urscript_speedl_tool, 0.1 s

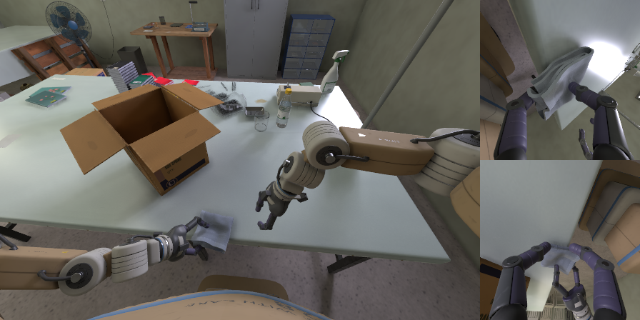R 62 511 225, -31 95 -2, 7 1 -100, 29, tips 0 -23 146, 0 23 146. L -116 586 199, 52 71 48, 8 -60 80, 29, tips 0 22 146, 0 -24 147. Head 5 48. Camera 1374, 0 75 67, 100 0 0

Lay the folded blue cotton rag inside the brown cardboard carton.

speedl(in_tool([0.155, 0.016, -0.102, -0.10, 0.16, -0.37]), a=5) # right
rq_move(196) # right
set_thumb([0.000, 0.000, 0.000]) # right
set_index([0.000, 0.000, 0.000]) # right
speedl(in_tool([-0.002, -0.012, 0.000, 0.07, -0.02, -0.06]), a=5) # left
rq_move(216) # left
set_thumb([0.000, -0.015, 0.000]) # left
set_index([0.000, 0.015, 0.000]) # left
set_head([0.00, 0.00])
